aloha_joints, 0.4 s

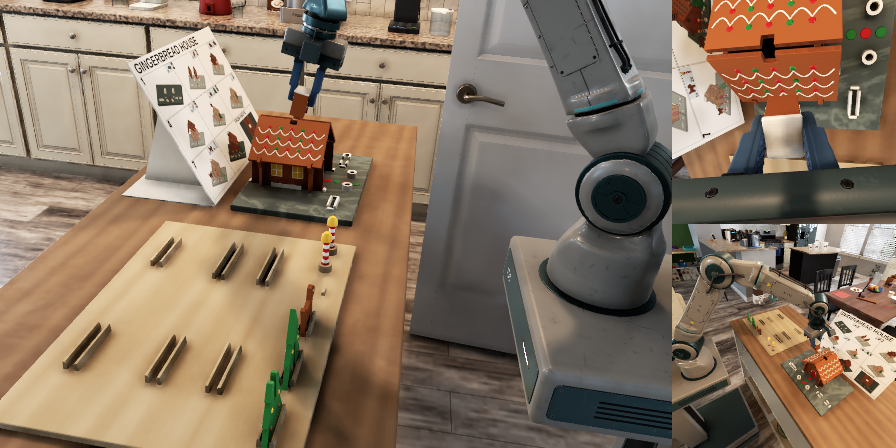R joints 27 29 -7 85 11 56 53, 575 -291 208, 21 -1 -98, -98 2 -21, 29. Torso joints 525. Base. Camera 363 773 513, 11 -88 -47, -99 -15 6
[0.474, 0.498, -0.117, 1.485, 0.200, 0.985, 0.922, 0.27, 0.525, 0.000, 0.000, 0.000]

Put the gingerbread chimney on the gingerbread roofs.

[0.556, 0.609, -0.114, 1.316, 0.238, 1.026, 0.842, 0.17, 0.525, 0.000, 0.000, 0.000]
